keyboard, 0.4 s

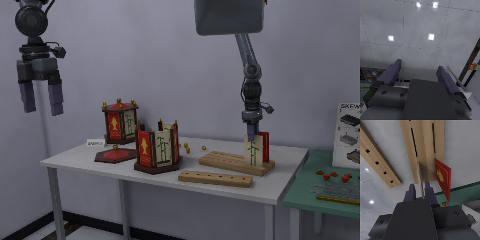R 295 465 1603, 0 100 0, 60 0 80, 26. L -348 166 920, 0 100 0, -84 0 54, 94. Base. Camera 628, -1 23 97, 100 5 0

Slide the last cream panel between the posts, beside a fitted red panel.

R> f1 x7
